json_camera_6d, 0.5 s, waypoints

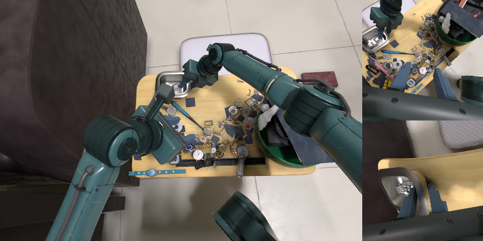R 19 -128 792, -47 29 83, 88 18 43, 24. L 3 21 495, 50 -4 87, 62 71 -33, 45. Camera 729, -10 -34 -94
{"right": {"position": [0.019, -0.128, 0.792], "rotation": [0.026, -0.939, 0.344, 0.883, 0.183, 0.431], "gripper": 0.024}, "left": {"position": [0.003, 0.021, 0.495], "rotation": [0.603, -0.703, -0.376, 0.623, 0.710, -0.328], "gripper": 0.045}}

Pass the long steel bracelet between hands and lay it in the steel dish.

{"right": {"position": [0.043, -0.146, 0.743], "rotation": [0.026, -0.938, 0.344, 0.884, 0.183, 0.431], "gripper": 0.050}, "left": {"position": [0.003, 0.021, 0.495], "rotation": [0.603, -0.703, -0.377, 0.624, 0.710, -0.327], "gripper": 0.045}}
